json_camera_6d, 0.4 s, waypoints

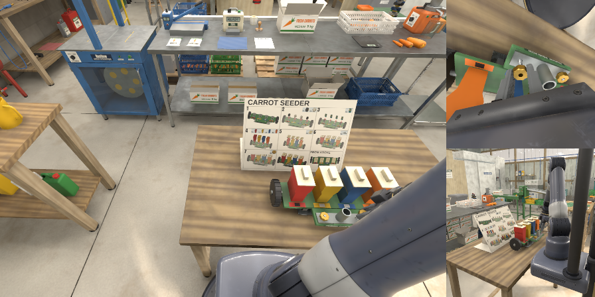R 441 204 625, -16 49 86, -77 48 -42, 24. Base. Camera 716, 0 -65 -76
{"arm": {"position": [0.441, 0.204, 0.625], "rotation": [0.617, 0.727, -0.302, -0.770, 0.479, -0.422], "gripper": 0.024}, "base": [0.000, 0.000, 0.000]}

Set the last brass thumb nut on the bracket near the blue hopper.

{"arm": {"position": [0.439, 0.203, 0.626], "rotation": [0.617, 0.727, -0.301, -0.770, 0.479, -0.422], "gripper": 0.001}, "base": [0.000, 0.000, 0.000]}
